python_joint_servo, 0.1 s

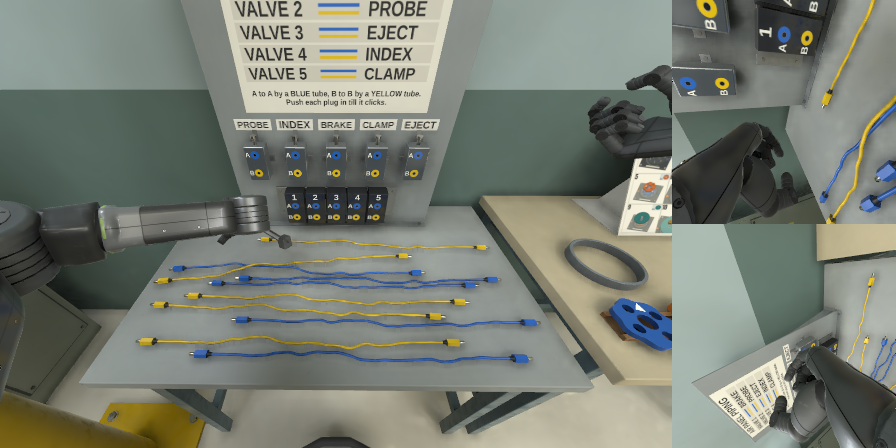R joints 40 94 -18 100 -38 32 -71, 508 -405 477, 57 68 46, 65 -3 -76, 13, tips 18 28 106, 17 67 108, 6 44 74, -10 40 66, -21 39 59. L joints 97 37 -107 97 36 -92 49, 572 291 128, 1 72 -69, -100 2 0, 13, tips 17 -27 107, 17 -67 108, 6 -44 74, -10 -40 66, -22 -39 59. Torso joints 266. Base. Head 0 38. Camera 109 -2 564, 75 0 -66, 0 -100 0
right.servo_j([0.696, 1.636, -0.309, 1.751, -0.658, 0.555, -1.235])
right.gripper.move(0.013)
right.move_thumb(0.018, 0.028, 0.106)
right.move_index(0.017, 0.067, 0.108)
right.move_middle(0.006, 0.044, 0.074)
right.move_ring(-0.010, 0.040, 0.066)
right.move_little(-0.021, 0.039, 0.059)
left.servo_j([1.687, 0.649, -1.861, 1.698, 0.634, -1.604, 0.860])
left.gripper.move(0.013)
left.move_thumb(0.017, -0.027, 0.107)
left.move_index(0.017, -0.067, 0.108)
left.move_middle(0.006, -0.044, 0.074)
left.move_ring(-0.010, -0.040, 0.066)
left.move_little(-0.022, -0.039, 0.059)
torso.move(0.266)
base.move(0.000, 0.000, 0.000)
head.move(0.001, 0.656)

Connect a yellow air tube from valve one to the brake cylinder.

right.servo_j([0.658, 1.609, -0.349, 1.758, -0.574, 0.412, -1.063])
right.move_thumb(0.017, 0.028, 0.106)
right.move_ring(-0.010, 0.040, 0.067)
left.servo_j([1.674, 0.613, -1.855, 1.647, 0.632, -1.587, 0.852])
left.move_ring(-0.010, -0.041, 0.066)
left.move_little(-0.022, -0.039, 0.060)
